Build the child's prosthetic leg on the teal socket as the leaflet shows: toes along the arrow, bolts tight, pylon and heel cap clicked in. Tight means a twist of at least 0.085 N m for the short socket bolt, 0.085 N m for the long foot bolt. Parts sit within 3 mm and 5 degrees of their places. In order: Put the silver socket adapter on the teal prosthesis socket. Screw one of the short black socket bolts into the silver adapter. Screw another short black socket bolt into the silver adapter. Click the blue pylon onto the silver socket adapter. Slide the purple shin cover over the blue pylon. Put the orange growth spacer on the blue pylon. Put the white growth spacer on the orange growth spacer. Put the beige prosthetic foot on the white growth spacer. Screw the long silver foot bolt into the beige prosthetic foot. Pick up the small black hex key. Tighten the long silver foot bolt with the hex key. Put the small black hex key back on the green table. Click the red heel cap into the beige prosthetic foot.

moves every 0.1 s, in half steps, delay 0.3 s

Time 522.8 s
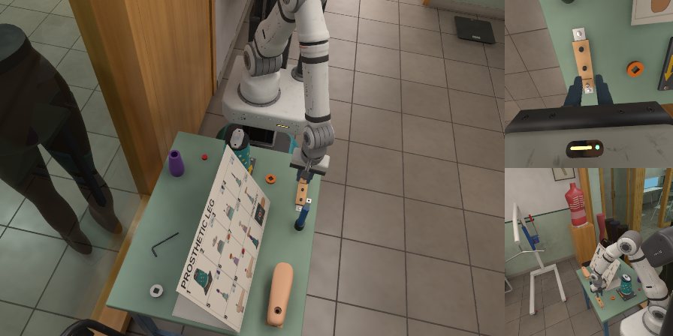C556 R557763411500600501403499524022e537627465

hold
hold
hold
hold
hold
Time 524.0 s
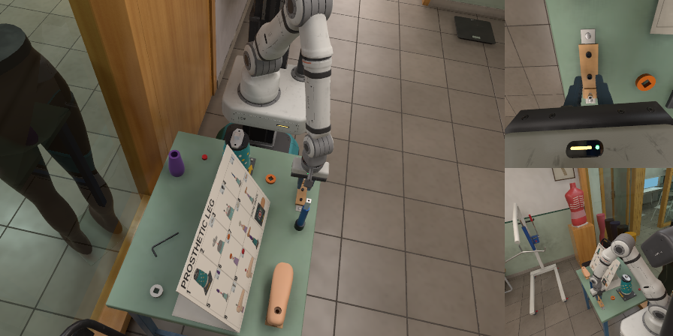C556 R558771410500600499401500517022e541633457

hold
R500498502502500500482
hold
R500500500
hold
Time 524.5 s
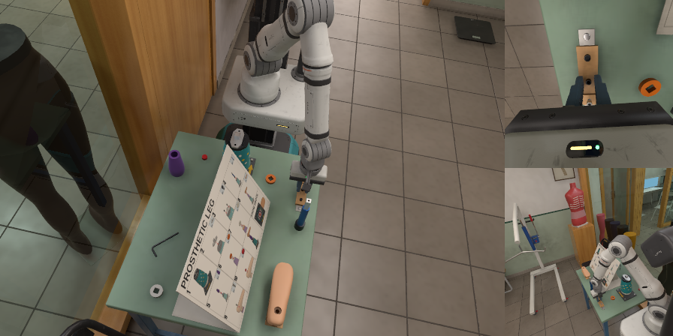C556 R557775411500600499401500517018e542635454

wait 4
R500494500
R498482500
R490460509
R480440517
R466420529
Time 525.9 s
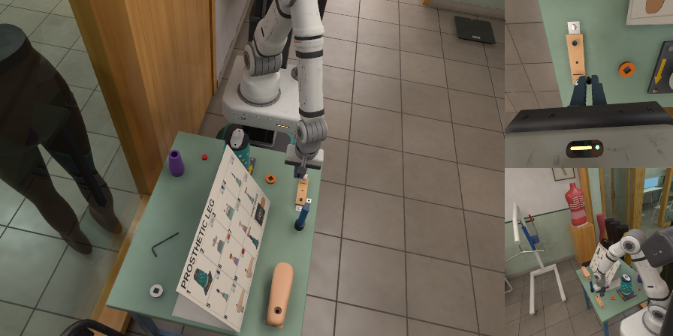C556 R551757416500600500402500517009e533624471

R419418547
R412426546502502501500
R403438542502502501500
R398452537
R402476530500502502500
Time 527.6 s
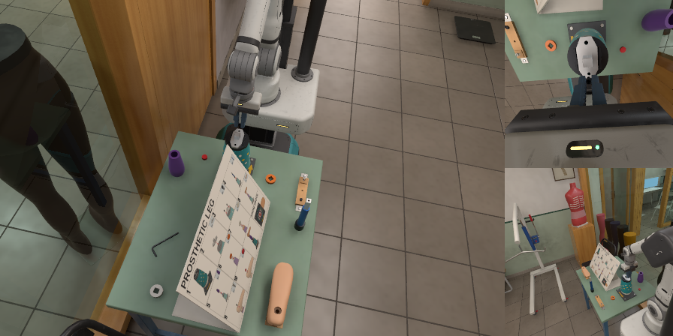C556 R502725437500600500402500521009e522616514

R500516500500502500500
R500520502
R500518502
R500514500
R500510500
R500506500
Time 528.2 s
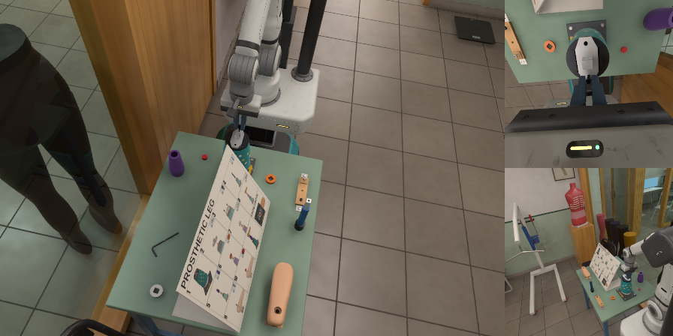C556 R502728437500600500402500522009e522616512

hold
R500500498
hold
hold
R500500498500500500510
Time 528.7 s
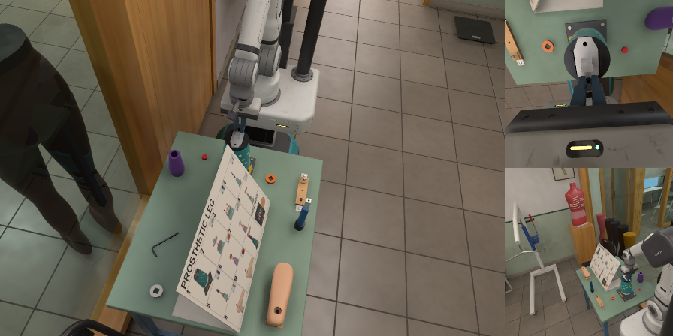C556 R502731438500600500402500522008e521616510

R500500498500500500504
R499502504
R496504519
R493504512
R488502484
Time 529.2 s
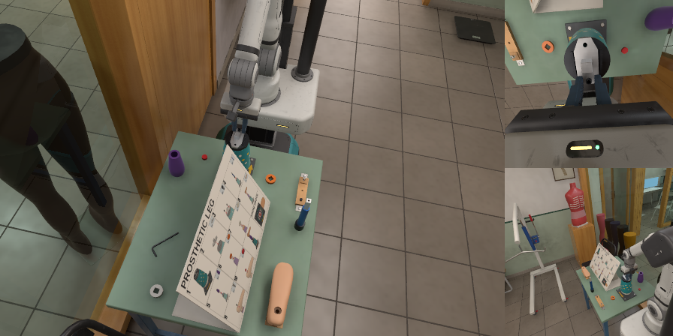C556 R502731437500600500402500522018e521616510

R492502469
R504502474
R515500501
R519498528
R511500538
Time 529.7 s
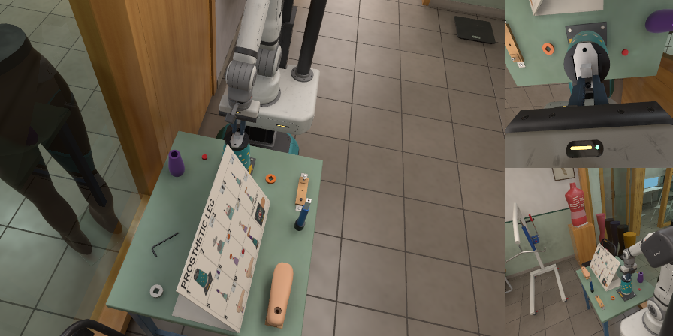C556 R501732435501600500402501522012e521616508

R496500528
R485500499
R483500471
R490498459
R503500470
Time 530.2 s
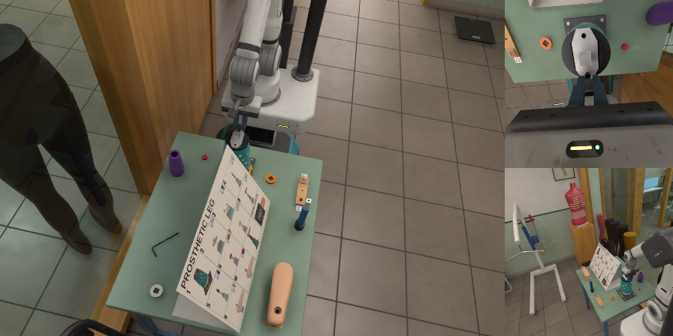C556 R502732440500600500402500522013e522616512

R516500500
R517500529
R511500538
R496498528
R485500499
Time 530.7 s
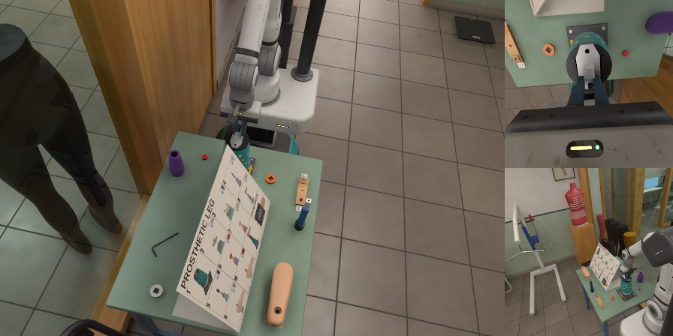C556 R502732436500600500402500522014e521616508

R483500471
R491500461
R504500472
R516498500
R519500528
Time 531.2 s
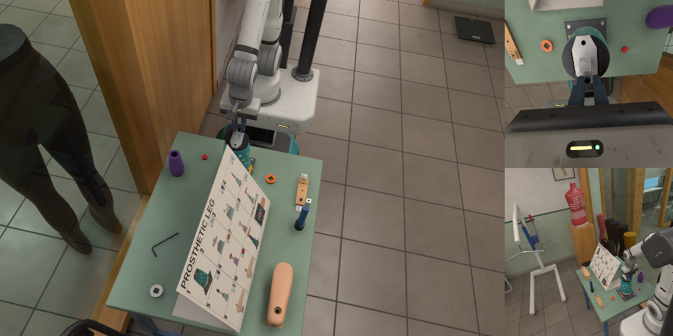C556 R501732437501600500402501522013e521616510

R511500538
R496500528
R485500499
R483500471
R491498461
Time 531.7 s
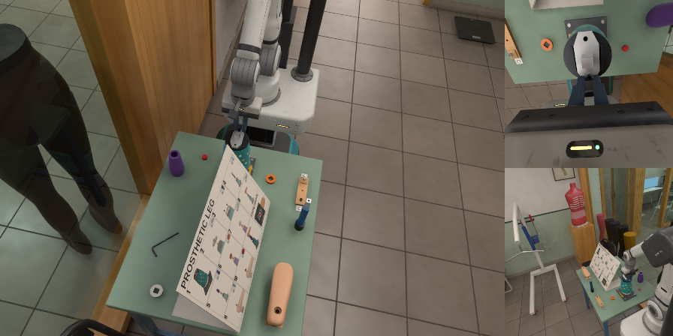C556 R503732440499600500402499522012e522616512

R504500474
R516500500
R517500527
R511500536
R496500528
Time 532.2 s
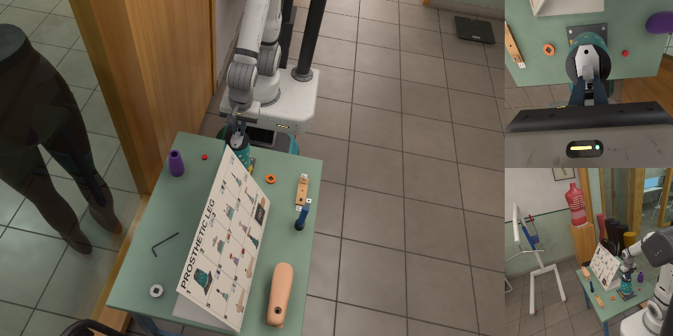C556 R502732435500600500402500522014e521616507

R486498501
R483500471
R490500459
R504500472
R515498501
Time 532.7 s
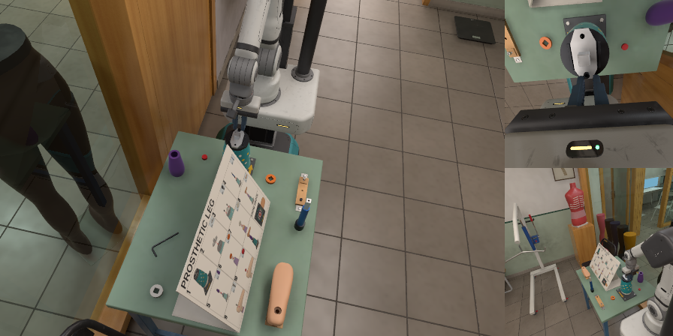C556 R502731440500600500402500522014e522616512

R517500529
R511500538
R496500528
R485498499
R483500471
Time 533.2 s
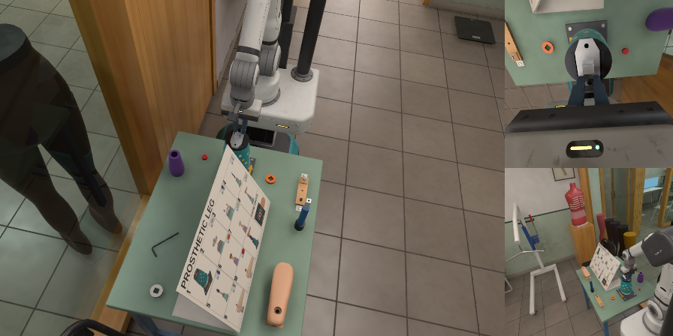C556 R503732438499600500402499522013e521616510

R490500459
R503500470
R515498501
R519500528
R511500538
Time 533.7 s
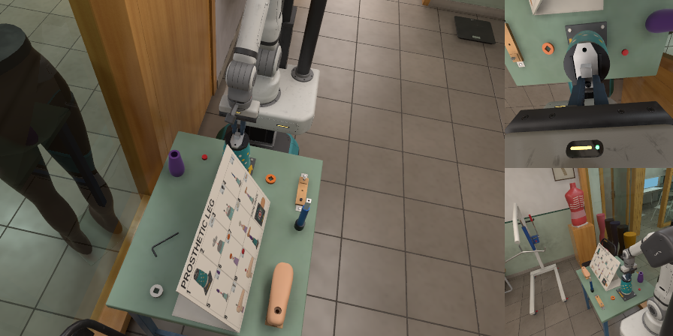C556 R501732435501600500402501522012e521616508

R496500528
R485500499
R483500471
R490498459
R503500470
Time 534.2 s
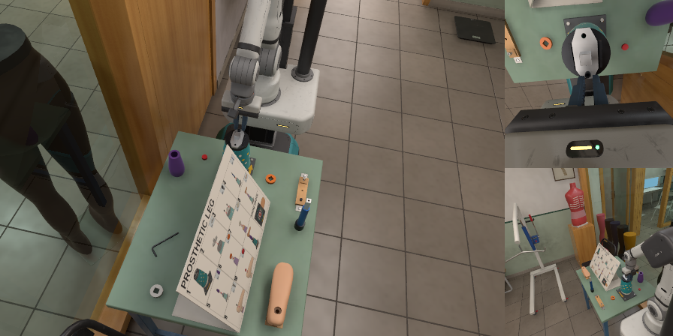C556 R502732440500600500402500522013e522616512

R516500500
R519500528
R512500532
R501500506
R495500487501500498487
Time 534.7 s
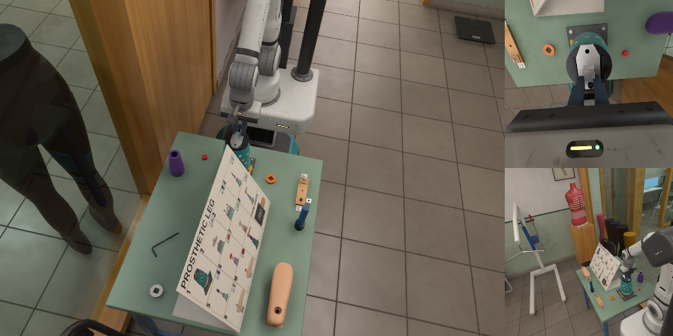C556 R502732436500600500402500522014e521616508

hold
hold
hold
hold
hold
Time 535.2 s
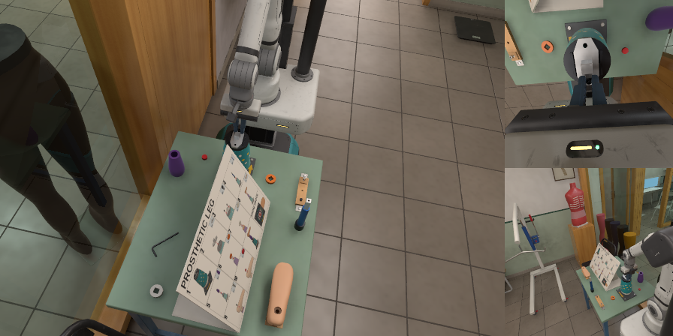C556 R502732437500600500402500522009e521616509

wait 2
R500498498498540500500
R500498498498580500500
R500498498498596500500
R500498498500592500500
R502498500500570500500
R500500500500466500500
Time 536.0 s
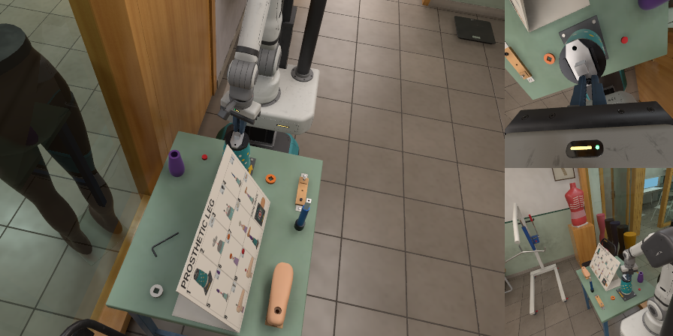C556 R502732437500600500417500555009e521616509

hold
hold
hold
hold
R500500500500544500500
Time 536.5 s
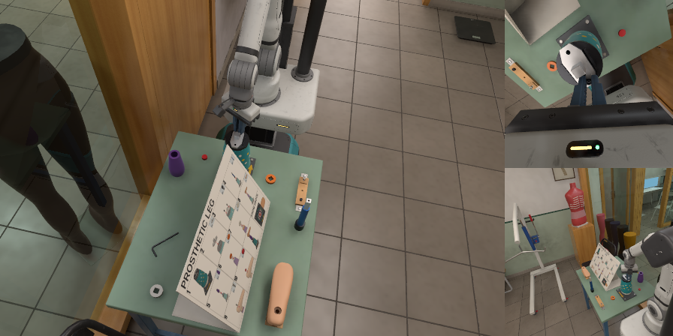C556 R502732437500600500423500564008e521616509

R500500500500586500500
R500500500500602500500
R502500500498604500500
R502500500498606500500
R502500500498598500500
R500500498500562500500
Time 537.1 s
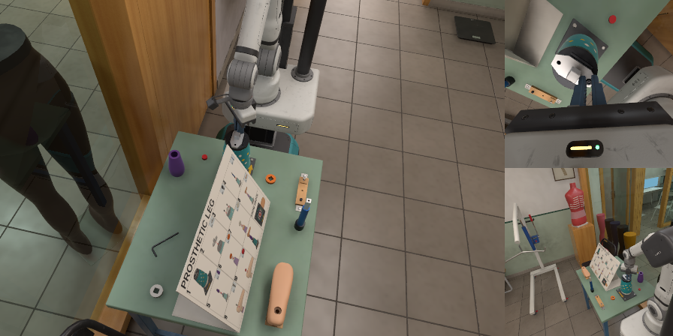C556 R502732437500600501462500592008e521616509

R500500498500524500500
hold
hold
R500500498500538500500
R500500498500576500500
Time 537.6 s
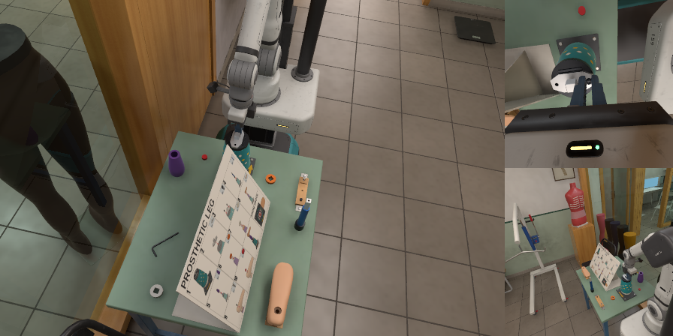C556 R502732437500600500527500596008e521616509

R500500498499592502500
R500500498499588502500
R500500500500476498500
R498500500501442498500
hold
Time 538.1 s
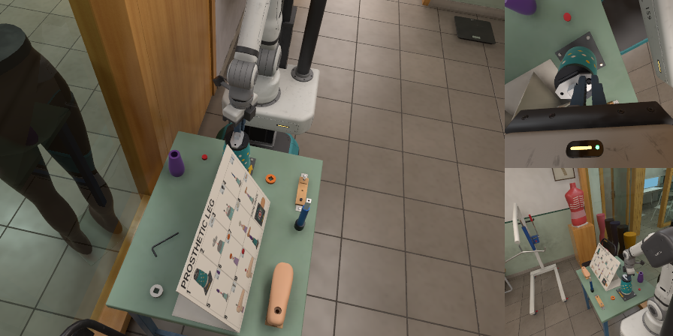C556 R502732437500600500565500576008e521616509

hold
hold
R500500500500498500510
R500500500500498500504
hold
hold
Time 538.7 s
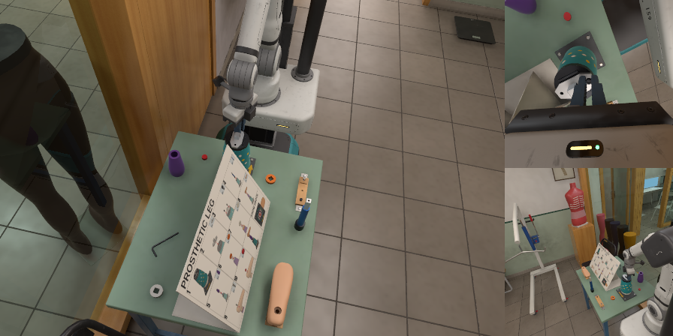C556 R502732437501600500558499581008e521616509

hold
hold
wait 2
R500494500
R500486500
R505472497500496500500
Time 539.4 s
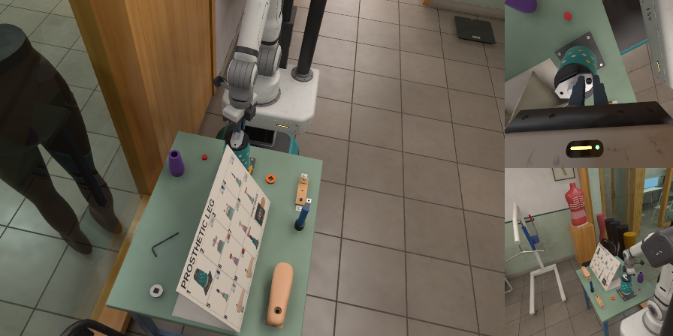C556 R502732437501600500557499582012e521616509

R514464490500490500510
R530464480500478500500
R544470471500466500500
R558484461500452500500
R568502457500440500500
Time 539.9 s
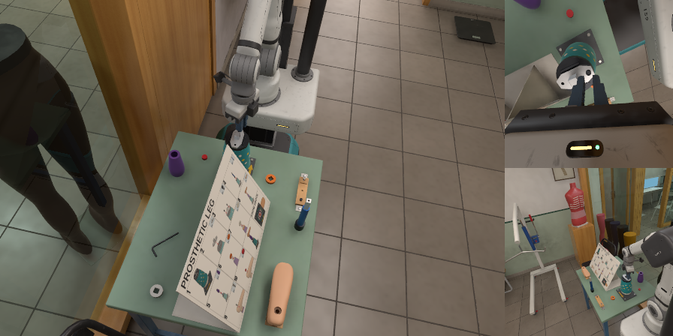C556 R504726436501600500553499585017e522616512

R569522454500436500500
R565532455500436498500
R561542456500436498500
R559546457500434498500
R558552459500434498500
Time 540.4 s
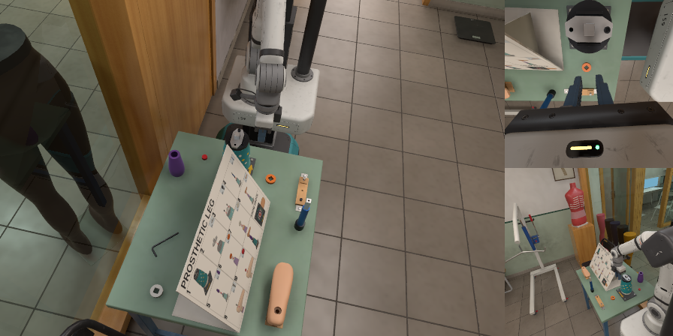C556 R521725425500600500506500600022e521616506

R557556462500436498500
R555558462500436500500
R553560464500436500500
R549562465500436498500
R547562466500436498500
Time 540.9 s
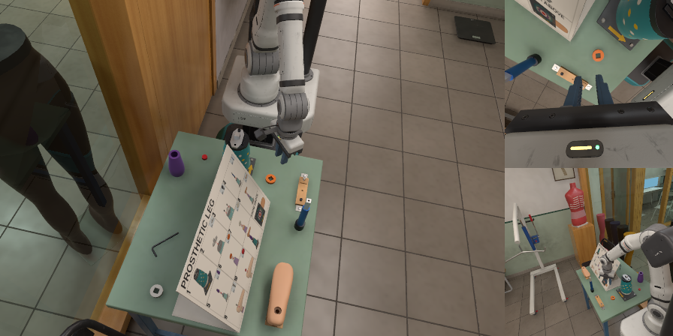C556 R536739415500600501449500586022e524618487

R547564466500436500500
R546566468500438500500
R538564472500448498500
R530558478500460498500
R519542485498474499500
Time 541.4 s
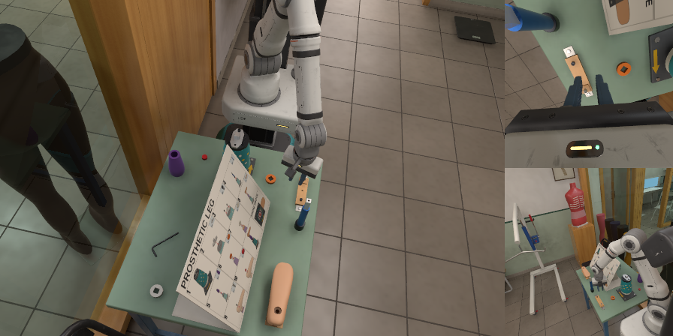C556 R550756406499600501409499542022e533626467

R512526491498488500500
R503512497500496500500
hold
hold
hold
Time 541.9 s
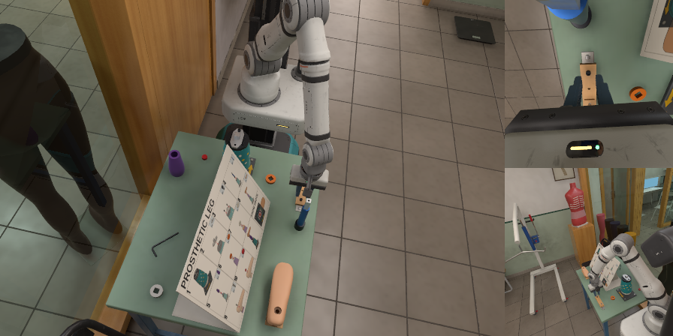C556 R556768401499600500401499516022e539634455

hold
R500506500500500500496
R500516500
R500526498
R500530498
R500524498
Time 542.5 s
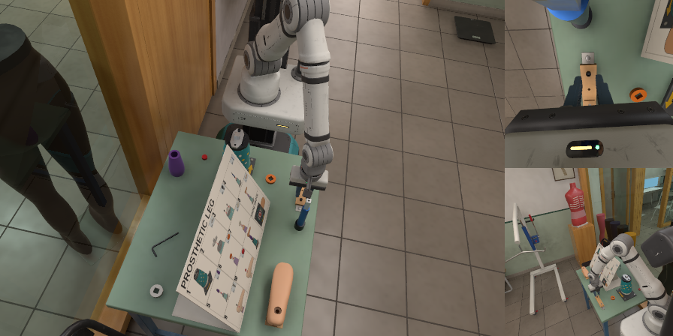C556 R555769401500600500401500516022e539634454

R500516500
hold
hold
R500500500500500500482
hold
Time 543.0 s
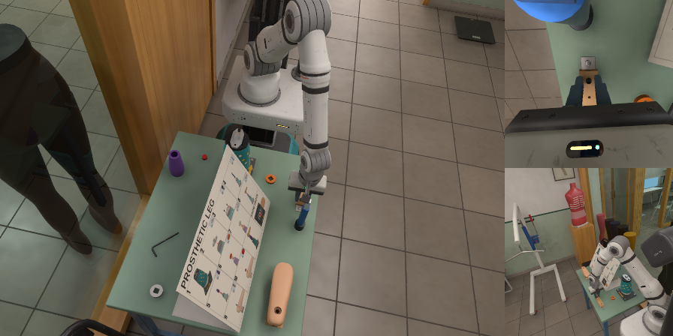C556 R555775401500600500401500516018e540637450

hold
hold
hold
hold
hold
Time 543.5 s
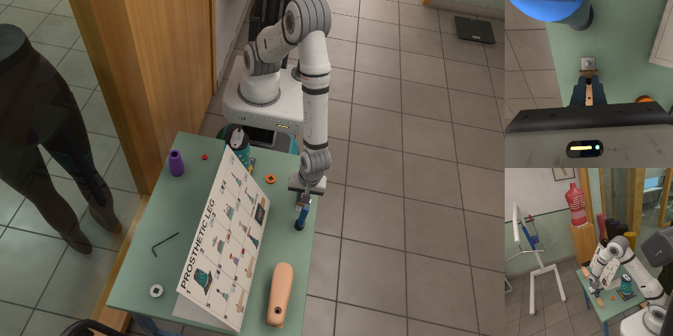C556 R555775401500600500401500516009e540638450

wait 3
R500492502
R499482502
R488460503
R477440506
R460420512500502500500
R445410518
R433406522500502500500
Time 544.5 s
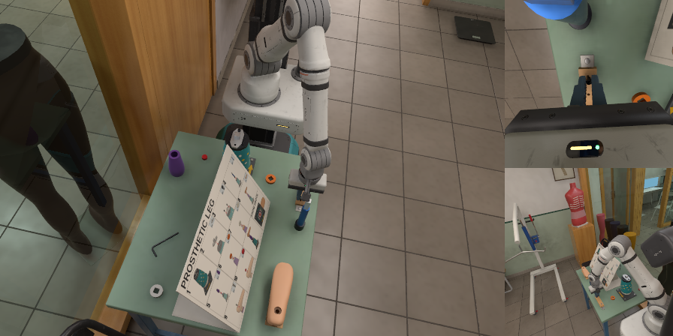C556 R555771401500600500401500516009e539635452

R428406526500502500500
R423412529500504502500
R419416530
R415424533
R411430538500502500500
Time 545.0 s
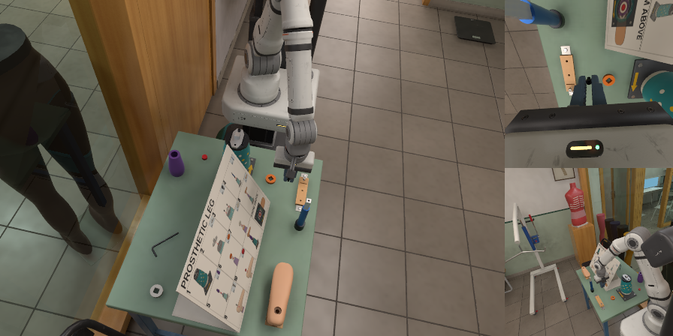C556 R540748406501600500402501518009e528623472

R405442542500504500500
R404454544
R411474542502502501500
R423490539
R447502527
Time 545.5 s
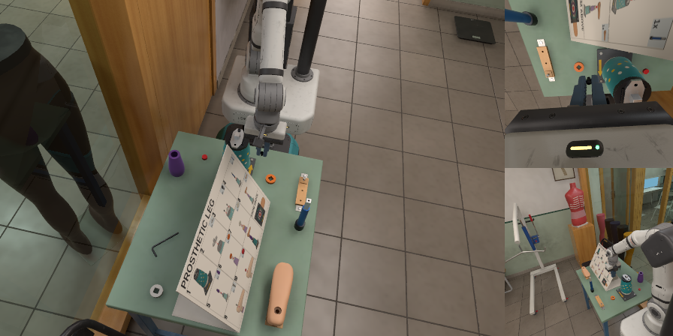C556 R516728415501600499402501520009e520617494

R470508513
R489508505
hold
hold
hold
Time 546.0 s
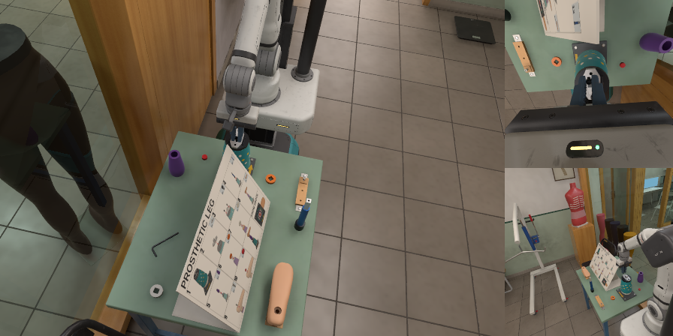C556 R499725423500600500402501521009e519616500

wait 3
R500504500
R500510500500502500500
R498516500
R498518500
R500518500
